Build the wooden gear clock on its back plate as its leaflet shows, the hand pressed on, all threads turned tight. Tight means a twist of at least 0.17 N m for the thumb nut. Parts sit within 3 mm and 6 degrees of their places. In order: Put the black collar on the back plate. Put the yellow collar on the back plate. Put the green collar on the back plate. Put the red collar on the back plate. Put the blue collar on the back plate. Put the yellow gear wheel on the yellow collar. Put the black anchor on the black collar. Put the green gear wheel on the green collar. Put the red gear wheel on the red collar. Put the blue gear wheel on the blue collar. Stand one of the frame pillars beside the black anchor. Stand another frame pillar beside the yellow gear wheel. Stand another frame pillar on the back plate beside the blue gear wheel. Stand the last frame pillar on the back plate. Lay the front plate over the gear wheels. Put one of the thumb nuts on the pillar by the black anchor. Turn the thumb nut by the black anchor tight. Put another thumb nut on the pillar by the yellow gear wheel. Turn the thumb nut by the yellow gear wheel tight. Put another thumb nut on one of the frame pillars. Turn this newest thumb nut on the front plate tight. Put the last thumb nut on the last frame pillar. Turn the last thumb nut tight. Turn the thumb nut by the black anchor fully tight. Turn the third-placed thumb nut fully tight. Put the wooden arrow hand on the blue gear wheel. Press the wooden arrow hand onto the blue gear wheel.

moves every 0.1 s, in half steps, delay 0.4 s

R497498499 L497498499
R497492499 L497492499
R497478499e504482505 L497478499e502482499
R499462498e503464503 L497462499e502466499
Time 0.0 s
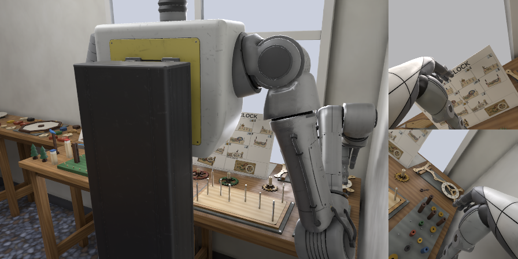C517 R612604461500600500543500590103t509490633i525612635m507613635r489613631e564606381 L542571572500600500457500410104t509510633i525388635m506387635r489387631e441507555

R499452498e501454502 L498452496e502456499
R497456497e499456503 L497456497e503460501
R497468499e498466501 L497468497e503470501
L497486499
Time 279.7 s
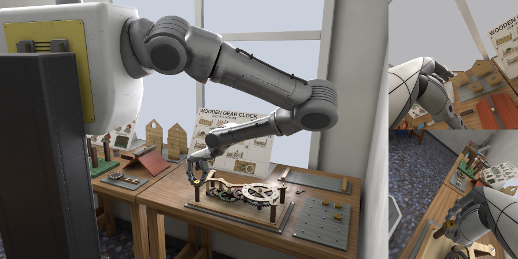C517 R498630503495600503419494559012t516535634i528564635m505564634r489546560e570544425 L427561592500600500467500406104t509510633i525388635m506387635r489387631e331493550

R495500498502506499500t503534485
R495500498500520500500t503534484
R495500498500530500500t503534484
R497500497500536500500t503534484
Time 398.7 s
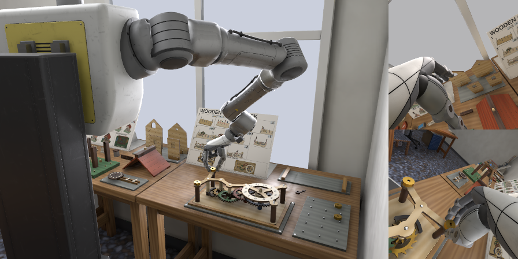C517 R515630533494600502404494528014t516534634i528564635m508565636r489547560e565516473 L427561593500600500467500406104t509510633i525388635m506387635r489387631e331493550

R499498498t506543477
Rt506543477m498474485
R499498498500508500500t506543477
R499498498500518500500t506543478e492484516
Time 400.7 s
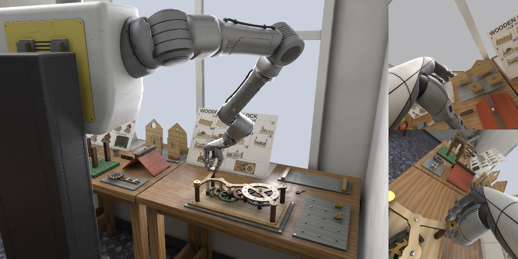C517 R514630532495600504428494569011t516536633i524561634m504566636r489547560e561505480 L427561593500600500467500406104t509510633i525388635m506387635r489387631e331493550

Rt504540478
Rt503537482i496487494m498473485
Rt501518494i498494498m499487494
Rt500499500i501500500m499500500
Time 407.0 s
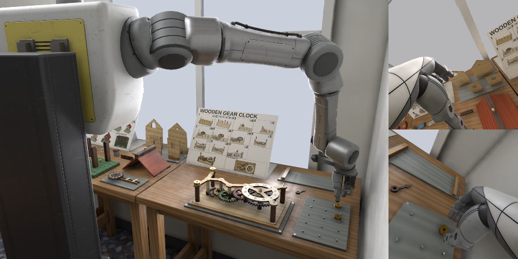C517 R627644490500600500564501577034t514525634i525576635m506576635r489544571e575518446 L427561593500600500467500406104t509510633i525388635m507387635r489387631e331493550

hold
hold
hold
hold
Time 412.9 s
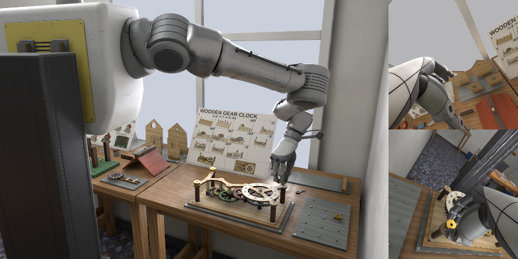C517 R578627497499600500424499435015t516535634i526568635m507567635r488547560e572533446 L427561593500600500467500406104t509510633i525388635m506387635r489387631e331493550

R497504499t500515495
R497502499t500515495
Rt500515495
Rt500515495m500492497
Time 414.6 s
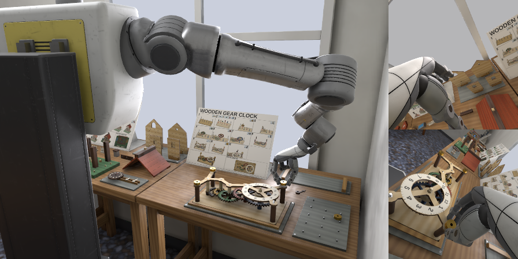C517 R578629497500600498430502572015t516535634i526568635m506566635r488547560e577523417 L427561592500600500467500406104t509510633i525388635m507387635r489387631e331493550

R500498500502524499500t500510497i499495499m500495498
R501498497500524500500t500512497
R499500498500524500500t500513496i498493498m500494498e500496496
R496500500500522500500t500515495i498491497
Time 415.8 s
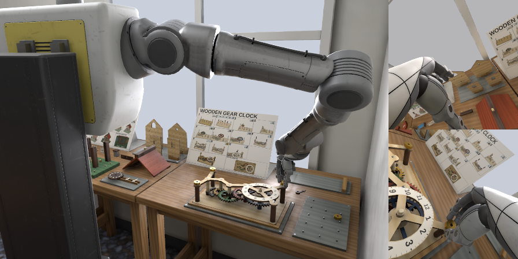C517 R578629497499600499505501600015t516534634i526567634m506565635r488547560e573529400 L427561593500600500467500406104t509510633i525388635m506387635r489387631e331493550

R499498498499624498500t500517495
R499498498498626496500t500517495
R497498499498626496500t500517495e420616594
R497498499497624499500t500517495
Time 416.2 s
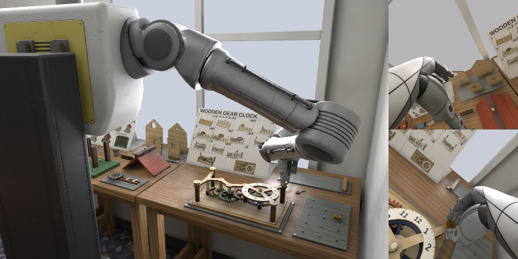C517 R578629497498600500559501581015t516535634i525567635m506565635r488547560e559556390 L427561592500600500467500406104t509510633i525388635m506387635r489387631e331493550

R498498501497624499500t500517495
R497498499496622500500t500518494e434558642
R496498500496600500500t500518494i499493498
R499496503497574499500t500518494e441530607
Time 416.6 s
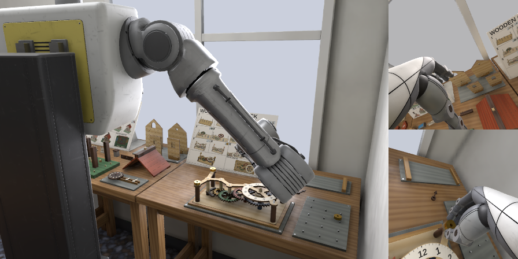C517 R578629497499600502600501506016t516534634i525567635m506565635r488547560e542579405 L427561593500600500467500406104t509510633i525388635m506387635r489387631e331493550

R500496500497558499500t500517495e398540618
R497496499498554501500t500517495e381530632
R497498499498564501500t500519494i499494498e393504649
R500498500497588499500t500518494e413468675
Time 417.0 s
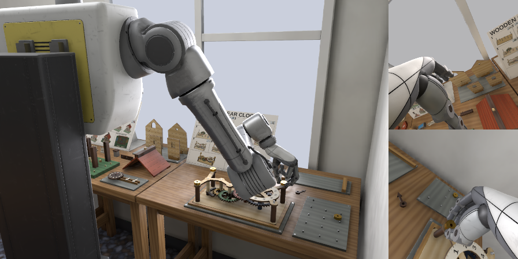C517 R578629497500600502580501440015t516534634i525567635m506565635r488547560e529589428 L427561593500600500467500406104t509510633i525388635m506387635r489387631e331493550

R496500500496594500500t500518494e441444672
R494500500496560502500t500519494
R496500500t500518494
Rt499515495m500493497e497492514
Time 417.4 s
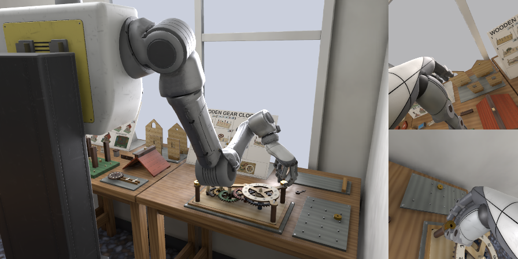C517 R578628497501600502534502406015t516534634i525566635m506565635r488547560e507591457 L426561593500600500467500406104t509510633i525388635m507387635r489387631e331493550

Rt499513496i499493498m500494497
Rt500515495
Rt500517495i498493498m500494498
Rt500511497i499495499m500496499
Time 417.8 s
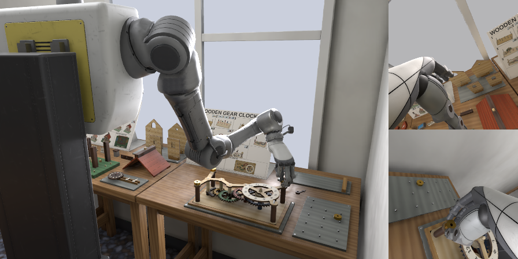C517 R578629497500600501518501402015t516535634i526567635m506566635r488547560e504586469 L427561593500600500467500406104t509510633i525388635m506387635r489387631e331493550

Rt500502500i500499500m500499500
Rt500499500i500500499m500500499
Rt500499500i500501500
Rt500499500m500501500
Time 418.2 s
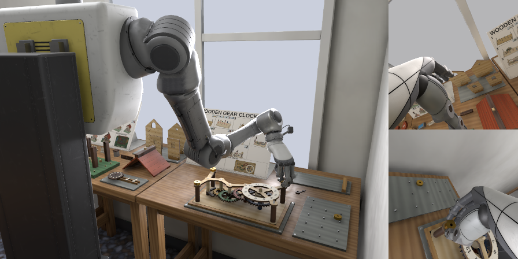C517 R578629497500600501518500402016t516535634i526568635m506566636r488547560e503585470 L427561593500600500467500406104t509510633i525388635m506387635r489387631e331493550

Rt500499500i500501500m500501500
Rt499496499i500503499m500504500
Rt499495500i499505500m500506500r500498504
R499498498i499506500r501497507
Ri499503501r501497507
R499498498500496500500i500499500r500499506
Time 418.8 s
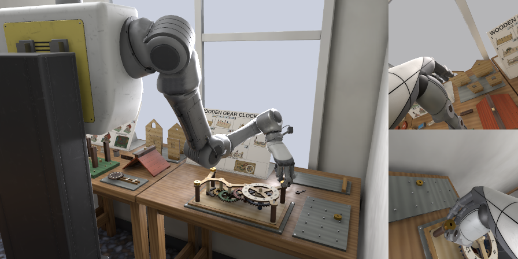C517 R577629497500600501518501402021t515532634i527570635m506568635r488547560e503585470 L427561593500600500467500406104t509510633i525388635m506387635r489387631e331493550

R499498498500482500500r500500504
R499498498500458500500i500498500r500500503
R500498496500424500500
R500498496500396500500r500500501
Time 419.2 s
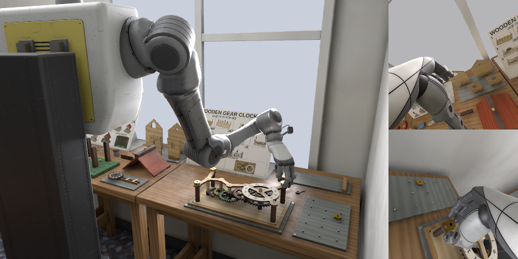C517 R577629497500600501519501402030t515528634i525575635m506573635r489544568e503586470 L427561593500600500467500406104t509510633i525388635m506387635r489387631e331493550

R498500496502382499500r500500501e479550381
R498498496502380499500e499544366
R503498497502380499500e548528335
R503498497502378499500e576508323
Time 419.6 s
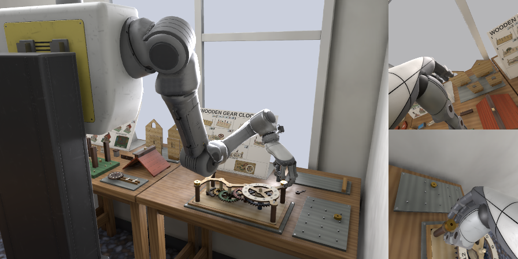C517 R578629497499600500562500422029t515528634i526573635m506573635r489544571e499592458 L427561593500600500467500406104t509510633i525388635m506387635r489387631e331493550

R500502494503378501500e581488334
R498500494503378503500
R500498496503380503500
R501496497503380501500e616428384
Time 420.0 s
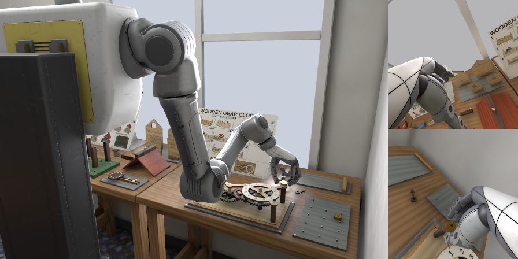C517 R578628497500600499600500495029t515528634i526573635m506573635r489544571e506598426 L426561593500600500467500406104t509510633i525388635m506387635r489387631e331493550

R502496499503380501500
R501496497503380503500
R503496497504380505500e648364465
R503496497502380504500e637364506
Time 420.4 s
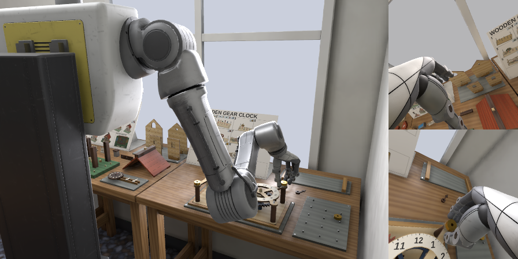C517 R577629497500600498569501572029t515528634i526573635m506573635r489544571e524590400 L427561593500600500467500406104t509510633i525388635m506387635r489387631e331493550

R506494498502380504500e613388548
R504492500502380504500
R501488502502380504500
R501488502502380504500
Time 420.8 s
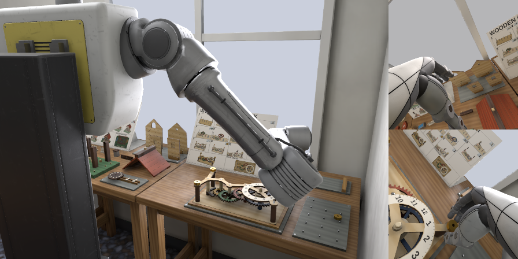C517 R577630497501600498492502600029t515528634i526573635m506573635r489544571e552565391 L427561592500600500467500406104t509510633i525388635m507387635r489387631e331493550

R501492502501378502500
R499492503499378503500
R497492503498378501500
R499492503498380501500
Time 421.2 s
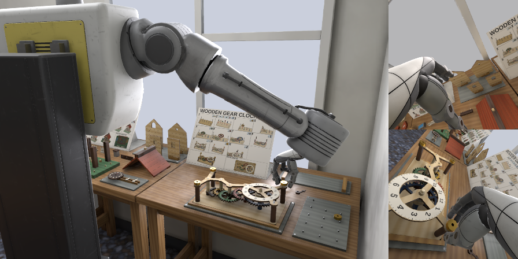C517 R578629497501600500414501552029t515528634i526573635m506573635r489544571e565554408 L427561593500600500467500406104t509510633i525388635m506387635r489387631e331493550

R498492501497380499500e496486604
R498492501497394499500e500474582
R498494501497436499500e502476551
R499494498497476499500
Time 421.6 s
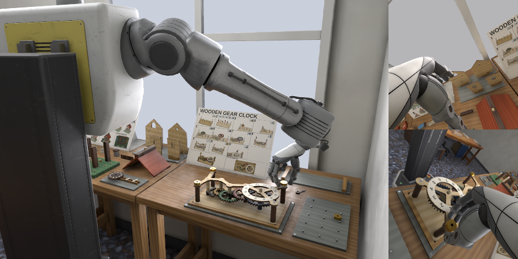C517 R578629497500600501405500469029t515528634i526573635m506573635r489544571e566552431 L427561593500600500467500406104t509510633i525388635m507387635r489387631e331493550

hold
hold
hold
Rt500502500
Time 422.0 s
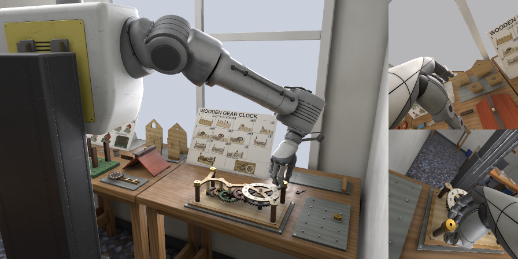C517 R578629497500600501424501435029t515528634i526573635m506573635r489544571e567548441 L427561593500600500467500406104t509510633i525388635m506387635r489387631e331493550

Rt501505500i500496500m501496500
Rt501506500m501495500
Rt501505500i500495500
Rt501505500i500495500m500495500
Rt500500499i500495500m500495500
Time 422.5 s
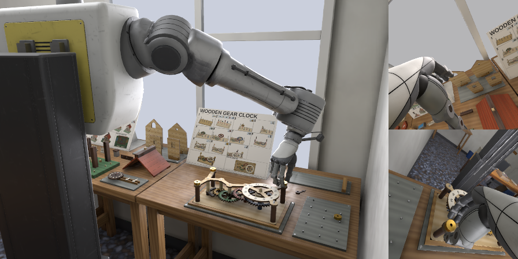C517 R578629497500600500424500435028t515528634i526573635m506573635r489544571e567548441 L427561593500600500467500406104t509510633i525388635m506387635r489387631e331493550

Ri500501500m500495500
Rt501507498i499497499m499498499
Rt502516496i499494498m499496497r500500497
Rt502520495i499491497m499494496
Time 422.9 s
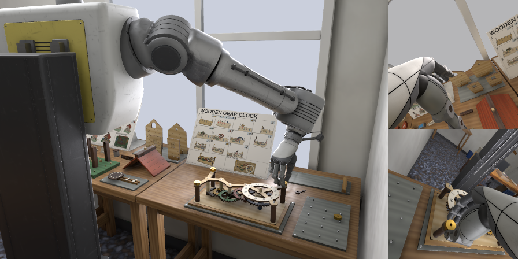C517 R578629497500600500424500435019t516533635i526568636m507568636r489544571e567548441 L427561593500600500467500406104t509510633i525388635m506387635r489387631e331493550

R499498498500502500500t501515496i499493498m500494497r500500497
R499498498500534500500t501514496i499492498r500500497
R498498496500582500500t501514496r500500497
R498498496500614500500t501515495i498491497r500500497
R500500496500622500500t501517495i498491497m500493497r500501497
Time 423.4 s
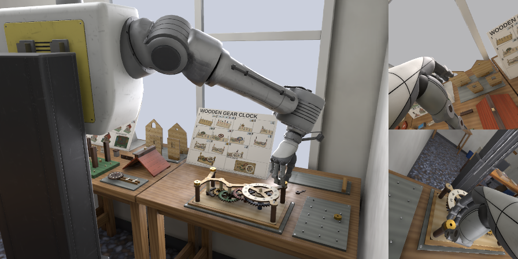C517 R578629497500600500424500435016t516535634i526568635m506566635r489544569e567548441 L427561593500600500467500406104t509510633i525388635m507387635r489387631e331493550

R500500494501624502500t501519494i498490497m499492497r500501497
R500498494503626501500t501520494i498489497r500501497
R498498494502626499500t501520494r500501497
R498500494502626499500t501519494m500492497e488492384
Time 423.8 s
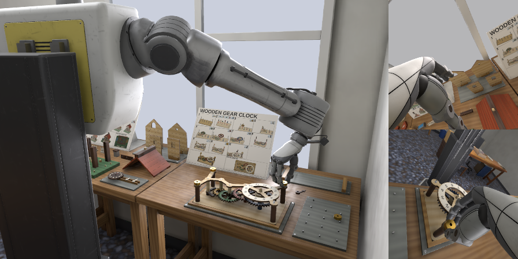C517 R578629497501600499401501487016t516535634i526567635m507566635r489544565e568549429 L427561593500600500467500406104t509510633i525388635m506387635r489387631e331493550

R497500497502620499500t501519494r500501498e481496397
R495500498504612498500t501519494i498488496r500501499e456538410
R493500499504610498500t501518494e425584425
R493500499504610498500t501519493
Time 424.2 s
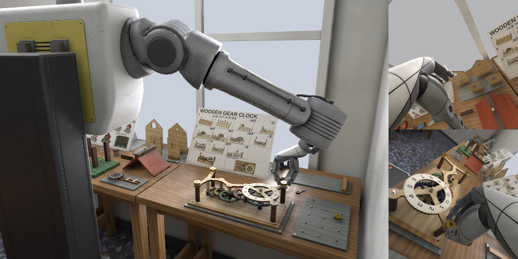C517 R579629497500600498435502576015t516536634i525568636m506566635r489545561e567549405 L427561593500600500467500406104t509510633i525388635m506387635r489387631e331493550

R496500500504614498500t501519493e372642484
R496498500503620497500t501519493
R496498500501624497500t501520493m500493497
R496498502498626496500t500520493
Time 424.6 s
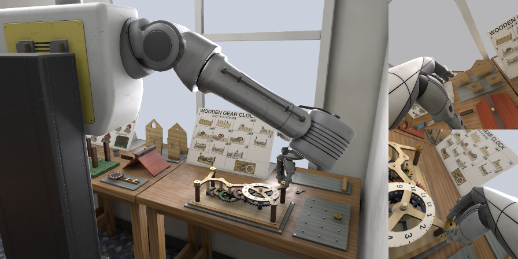C517 R578629497499600498506502600015t516535634i525568636m506566635r489546560e555561390 L427561593500600500467500406104t509510633i525388635m506387635r489387631e331493550

R496498502498626496500t500520493
R497498503498626496500t500520493
R499498503499624498500t500520493e426536650
R499498503497626499500t500520493
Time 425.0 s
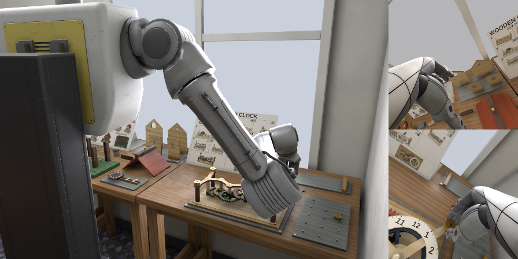C517 R578629496498600500572501569015t516535634i525567635m507566635r489546560e527588399 L427561593500600500467500406104t509510633i525388635m506387635r489387631e331493550

R499498503497626499500t500520494i499490497e466496657
R499498503497624499500t500521493i499491497m500494498
R499498503497624499500t500521493
R503496501497626499500t500521493e490444664
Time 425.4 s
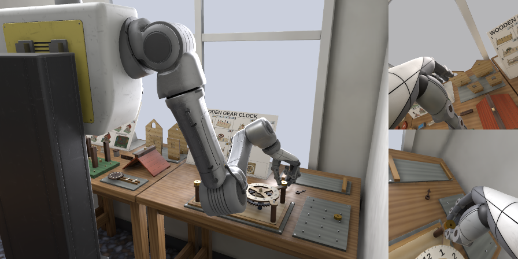C517 R578629497499600502598502478015t516534634i525566635m507565634r489546560e510597427 L426561593500600500467500406104t509510633i525388635m506387635r489387631e331493550

R503496501497612499500t500521493e487434661
R499498503496566500500t500521493
Rt500521493
Rt499519494i498488496m499492496
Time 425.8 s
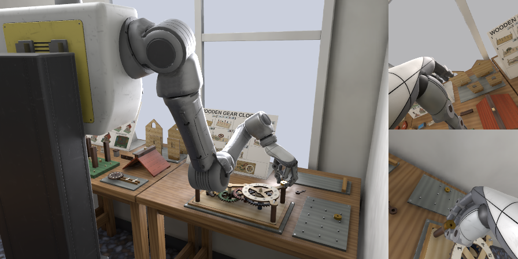C517 R578629497500600502556501417016t516534634i526567635m507565635r489546560e506591457 L426561593500600500467500406104t509510633i525388635m506387635r489387631e331493550

R501498497500500500500t499519494
Rt499512497i499492498m500495498
Rt500503499i500499500m501499500
Rt500500499i500501500m501501501
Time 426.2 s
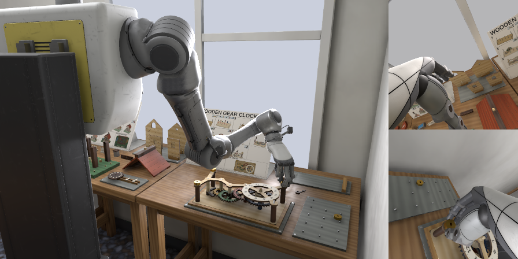C517 R577629497500600500518500402015t516535634i526568635m507566635r489546560e504586469 L427561593500600500467500406104t509510633i525388635m506387635r489387631e331493550

Ri500501500m500501500
Rt500499500i500501500m500501500
Ri500501500m500501500
Rt499497500i500504500m500504500
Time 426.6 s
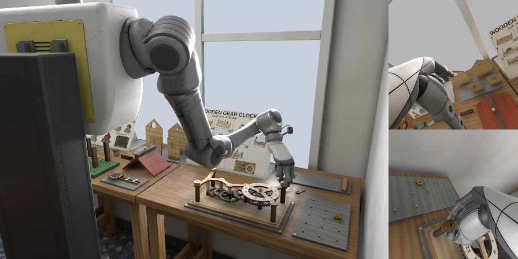C517 R577629497500600500518500402018t516534634i526569636m507567636r489546560e504586469 L426561593500600500467500406104t509510633i525388635m506387635r489387631e331493550

Rt499495500i500505500m500506500r500498504
Ri499503500r500499506
Rm500502499r500499507
R499498498500496500500r500499506
R499498498500482500500i500499500m500499500r500499505
R498498496502460499500
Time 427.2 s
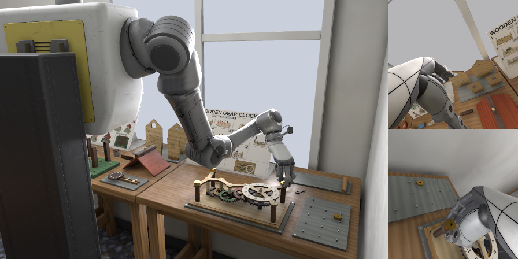C517 R578629497500600500518500402027t515530634i526574636m507573636r489545562e504586469 L427561593500600500467500406104t509510633i525388635m507387635r489387631e331493550

R500500496502424499500
R500498496500396500500
R498498496500382500500r500499501
R498498496502378499500e490540372
